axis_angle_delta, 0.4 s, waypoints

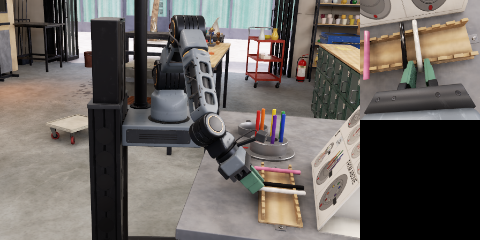R 287 -533 889, 69 -14 -71, -21 -98 0, 21. Base. Camera 60 -1481 1330, 3 96 -28, 100 -2 3

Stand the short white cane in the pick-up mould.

position: 0.0 0.0 -0.8
base: 0.0 0.0 0.0
